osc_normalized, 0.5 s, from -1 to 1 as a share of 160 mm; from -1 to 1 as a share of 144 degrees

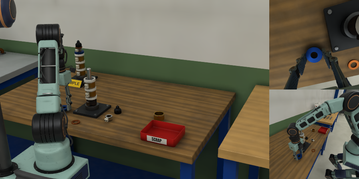R 493 296 32, 0 0 -100, -3 -100 0, 55. Base. Camera -905 -822 818, 82 42 -38, 44 -90 -4

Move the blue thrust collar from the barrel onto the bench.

[-0.003, -0.001, -0.039, 0.000, 0.000, 0.000, 0.29, 0.000, 0.000, 0.000]
